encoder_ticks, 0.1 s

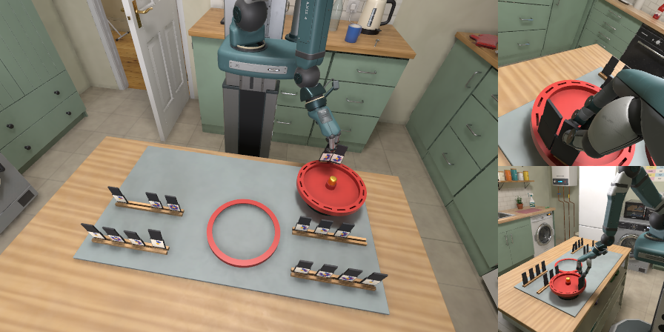R joints -43 36 138 -36 29, 365 328 964, -9 32 -94, 94 35 3, 0, tips 17 38 124, 22 52 126, 4 51 124. Torso joints 764. Base. Camera 1002 129 1479, -69 -7 -72, -15 99 5
1556,2455,3616,1634,2377,0,17,38,124,22,52,126,4,51,124,764,0,0,2048

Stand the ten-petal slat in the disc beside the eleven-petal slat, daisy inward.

1546,2475,3612,1597,2476,1,16,47,121,20,44,123,4,50,123,764,0,0,2048
